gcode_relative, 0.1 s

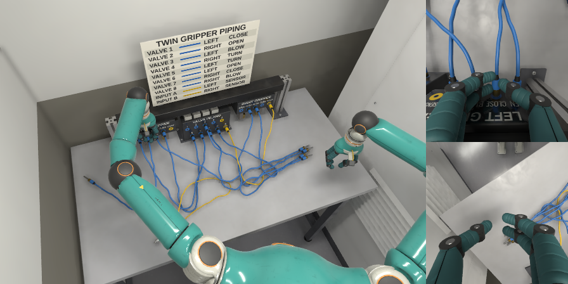R 497 -183 204, -1 0 -100, 1 100 0, 15, tips 0 -16 146, 12 16 146, -12 16 147. L 546 543 134, -3 0 -100, -42 91 1, 4, tips 0 10 144, 12 -10 146, -12 -13 147. Base. Camera -127 199 1128, 57 7 -82, 14 -99 2

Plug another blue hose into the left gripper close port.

T1 G91 G1 X0.0 Y0.0 Z0.0 A0.0 B0.0 C0.0 S15.3
T2 G91 G1 X0.5 Y-0.2 Z0.0 A0.0 B0.0 C0.0 S0.0
